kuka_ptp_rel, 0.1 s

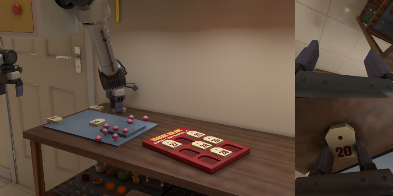R joints 26 -5 -39 62 13 -86 64, 490 4 22, 0 0 -100, -46 -89 0, 47. L joints -37 19 22 131 28 -98 10, 180 400 118, 0 0 -100, 22 -98 0, 94. Torso joints 491. Camera -797 -981 499, 82 51 -26, 53 -85 -1

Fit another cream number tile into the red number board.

R: PTP_REL {A1 -0.23, A2 0.43, A3 -0.03, A4 1.85, A5 0.14, A6 -1.17, A7 -0.26}
R: GRIP(39.4)
